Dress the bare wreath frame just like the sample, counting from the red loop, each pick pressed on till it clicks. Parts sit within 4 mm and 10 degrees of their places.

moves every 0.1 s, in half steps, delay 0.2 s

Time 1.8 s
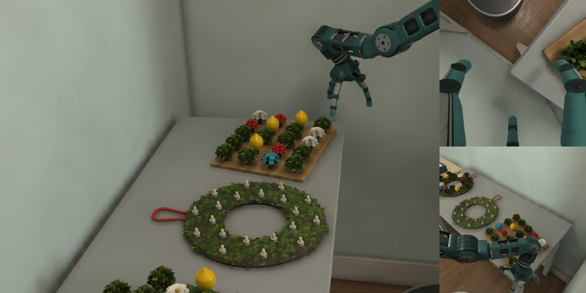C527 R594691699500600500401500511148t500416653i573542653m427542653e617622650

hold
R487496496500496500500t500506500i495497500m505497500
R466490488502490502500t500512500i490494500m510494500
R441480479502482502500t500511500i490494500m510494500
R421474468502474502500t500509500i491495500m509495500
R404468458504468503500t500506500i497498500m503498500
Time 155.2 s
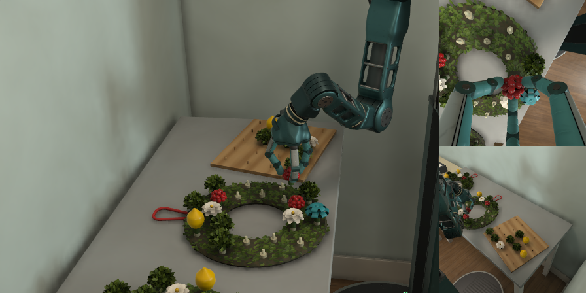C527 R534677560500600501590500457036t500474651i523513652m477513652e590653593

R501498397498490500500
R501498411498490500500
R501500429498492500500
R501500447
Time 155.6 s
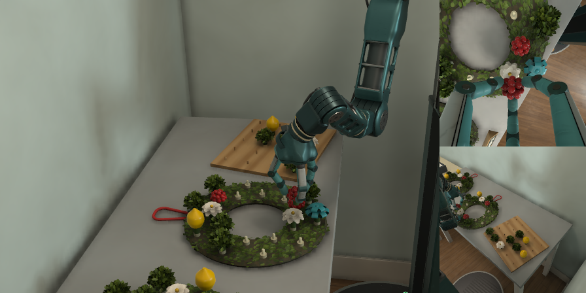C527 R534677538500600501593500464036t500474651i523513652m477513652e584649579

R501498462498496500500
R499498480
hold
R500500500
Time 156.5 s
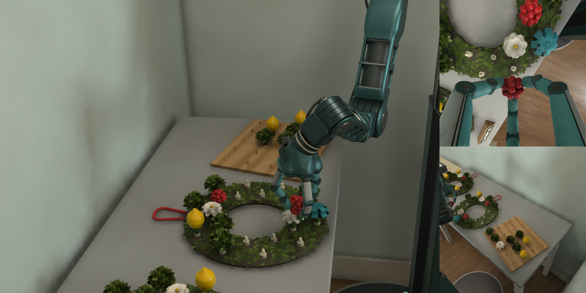C527 R534677524500600500595500469036t500474651i523513652m477513652e582646571

R502550504
R500550502
R500542500
R500534500
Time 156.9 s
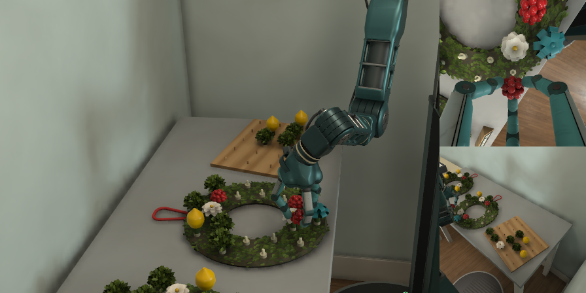C527 R535686525500600500595500469036t500474651i523513652m477513652e583647574

R500526500
R500520500
hold
R500502500
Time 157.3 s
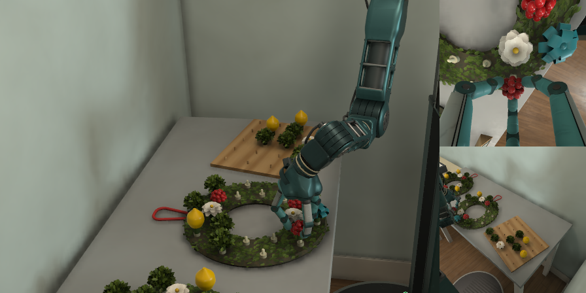C527 R535692525500600500595500469036t500474651i523513652m477513652e584648575

R500500500
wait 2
R500508500
R500518500
R500520500
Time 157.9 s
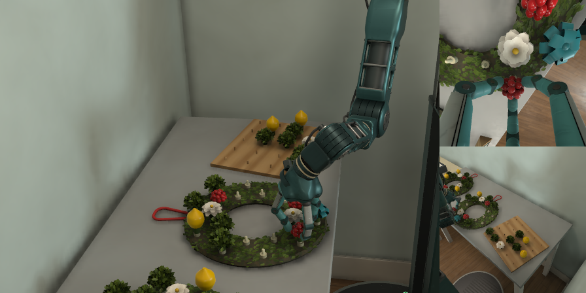C527 R535692525500600500595500469036t500474651i523513652m477513652e584648575

R500518500
R498518500
hold
R498512500
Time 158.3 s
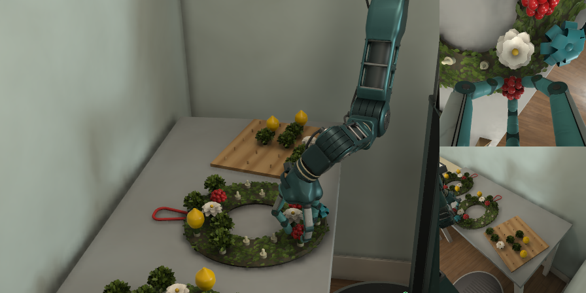C527 R535694525499600499595501469036t500474651i523513651m477513651e584648575

R498504500
R498500500
R498496500
hold
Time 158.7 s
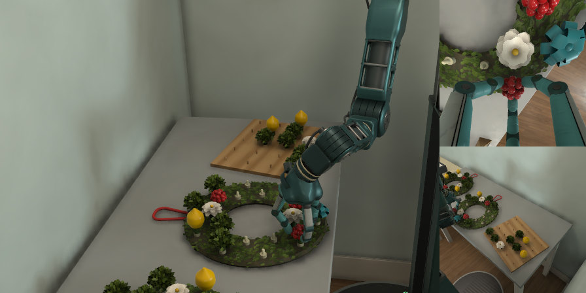C527 R535694525499600500595501469036t500474651i523513651m477513651e584648575

hold
R500498500t500518493i477487488m523487488
R500500500t500506498i492495497m508495497
Rt500499500i501500500m499500500
R500498500
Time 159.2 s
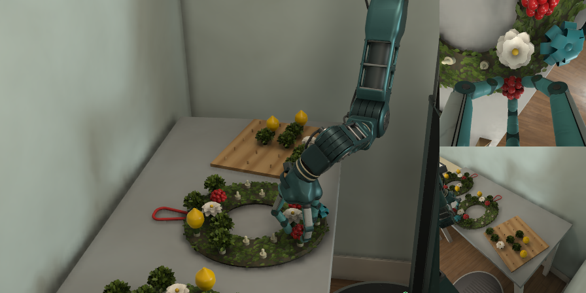C527 R535694525500600500595500469037t500474651i523513652m477513652e584648575

R500484500t500499500i501501500m499501500
R499468504t500498500i501501500m499501500
R497456523500506500500t500494500i505503500m495503500
R494456547500512500500t500491500i508505500m492505500
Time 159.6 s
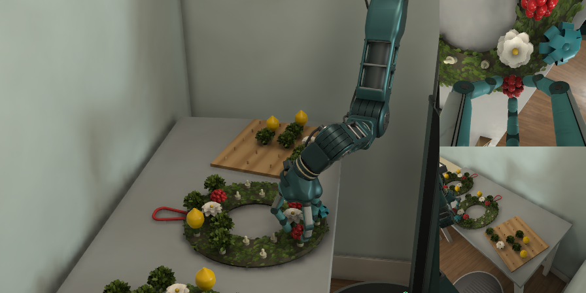C527 R535692525500600500595500469041t500471652i525514652m475514652e584648575

R492468576500518498500t500492500
R490484598502522498500i505503500m495503500
R494494610502526500500
R496498611502526500500
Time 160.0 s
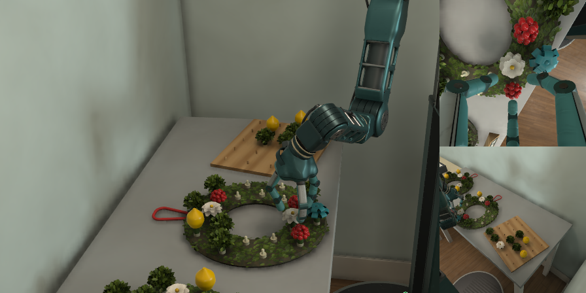C527 R533684536500600499591500460059t500462652i532519652m468519652e584649579

R500500609500526500500
R502502609502526500500
R506502608502526500500
R508500608502526500500
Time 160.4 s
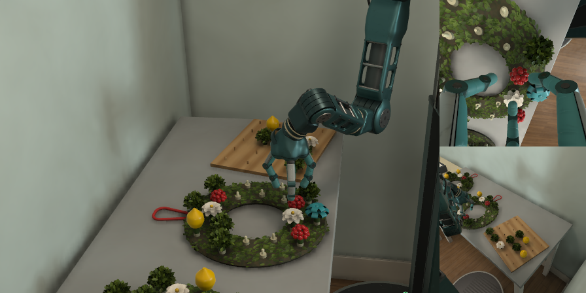C527 R533683559500600499582499443062t500461652i534519652m466520652e588653591

R512500607502526500500
R516500609502528500500
R518500609502528500500
R520500606502528502500
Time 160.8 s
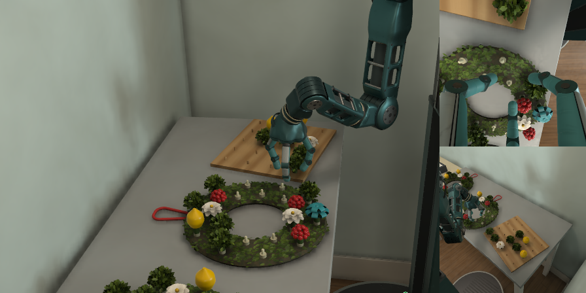C527 R535683582500600499570499428062t500461652i534520652m466520652e596654601

R521500598502526502500
R521500588502524500500
R517500570502520500500
R515500555502514500500
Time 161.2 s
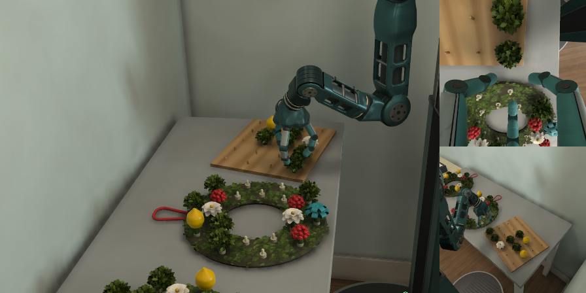C527 R539683604500600499554500416062t500461652i534520652m466520652e605654605

R508500529502508500500
hold
hold
hold
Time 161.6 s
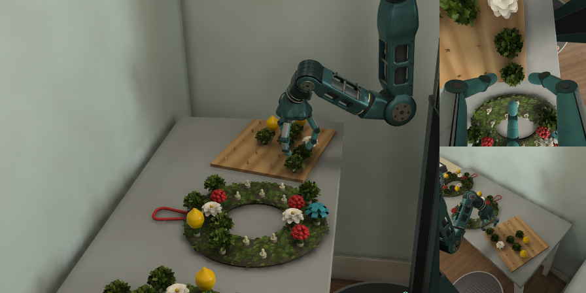C527 R542683613500600500546500411062t500461652i534520652m466520652e609654605

R500518500
R500536502
R502548502
R502550500
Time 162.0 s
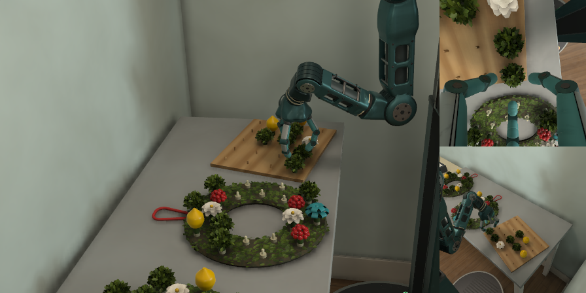C527 R542686613500600500546500411062t500461652i534520652m466520652e609654605

R500542500
R498530500
R500516500
hold
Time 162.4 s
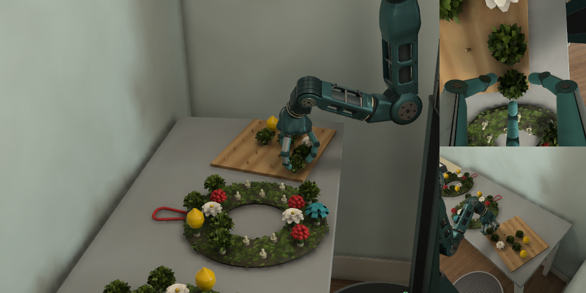C527 R542695613500600500546500411062t500461652i534520652m466520652e613654606

hold
hold
Rt500504500i496498500m504498500
hold
hold
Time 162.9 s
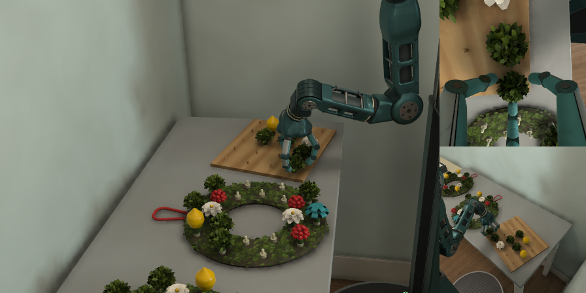C527 R542696613500600500546500411062t500461652i534519652m466520652e614653606

Rt500503500i496498500m504498500
Rt500504500i494497499m506497499
Rt500514496i482490493m518490493
Rt500523491i471483486m529484486
Rt500525489i469482483m531482483
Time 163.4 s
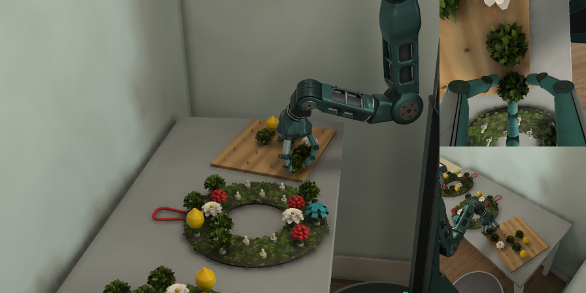C527 R542696613500600500546500411054t500465652i530518652m470518652e614653606

R500492500t500524490m530482484
R500478500
R496462499
R492448497
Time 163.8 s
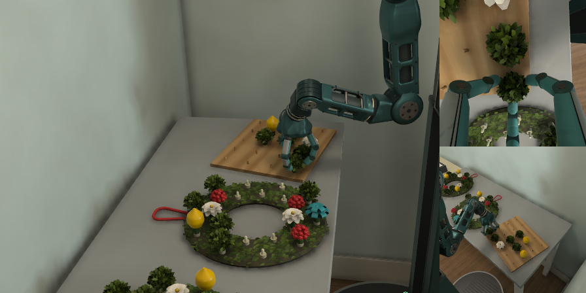C527 R542696613500600500546500411050t500467651i529517652m471517652e614653606

R477438493500496500500
R454432484500492500500
R429438469500490500500
R415454452500488500500
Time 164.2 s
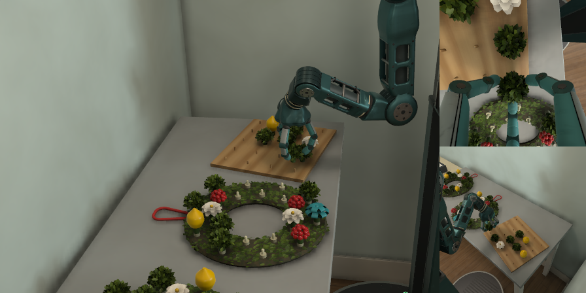C527 R539684612500600500548500412050t500467652i529517652m471517652e604654604

R411472437500484500500
R414486424500484500500
R422494413498486500500
R433498406498486500500
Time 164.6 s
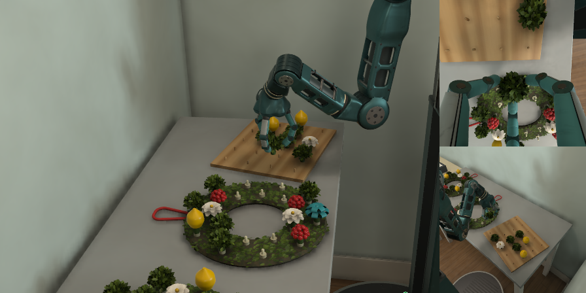C527 R524676603500600501555501416050t500467652i529517652m471517652e588653601

R445500400498486500500
R454500395500486502500
R466500391500486502500
R476500388498486500500
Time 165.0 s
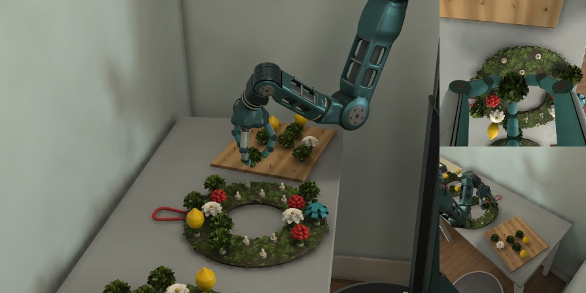C527 R509675584501600500563500423050t500467652i529517652m471517652e573649593

R485500387498488500500
R493498386498488500500
R501498385498488500500
R510500386498488500500
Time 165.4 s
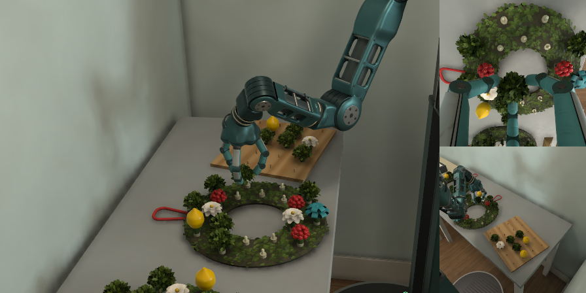C527 R503675561500600501571500429050t500467652i529517652m471517652e566644581

R518500387498490502500
R524498390498490500500
R528498402500492500500
R526500420500492500500
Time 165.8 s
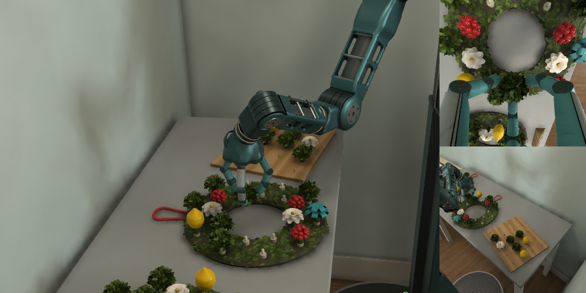C527 R505675537500600500576500435050t500467652i529517652m471517652e564638569

R523500441498494500500
R518498455498496500500
R513500472
hold
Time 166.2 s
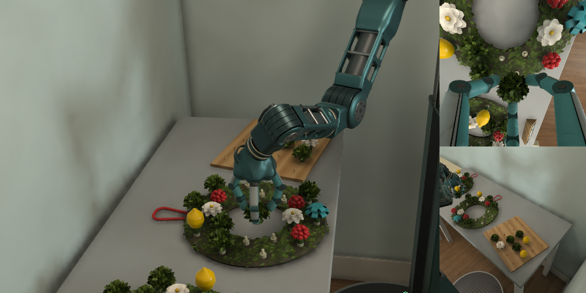C527 R510675519500600501580500440050t500467652i529517652m471517652e564632559

R500500498
hold
hold
R500520502
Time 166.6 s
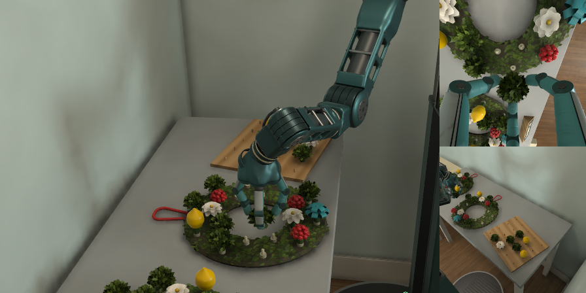C527 R512675515500600500580500440050t500467652i529517652m471517652e565630556

R502542502
R502556502
R500556500
R500548500
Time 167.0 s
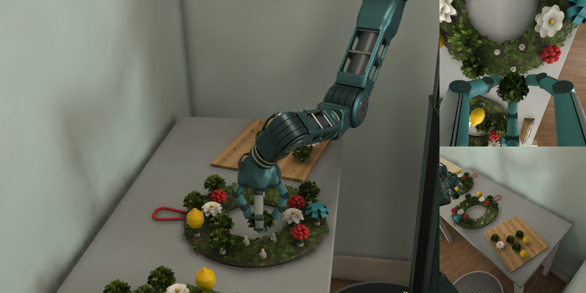C527 R512679516500600500580500440050t500467652i529517652m471517652e565631557

R500536500
R500526500
R500518500
R500510500
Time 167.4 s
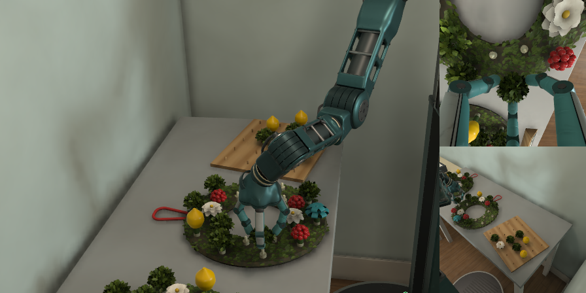C527 R512689516500600500580500440050t500467652i529517652m471517652e566632558

hold
hold
hold
R500508502
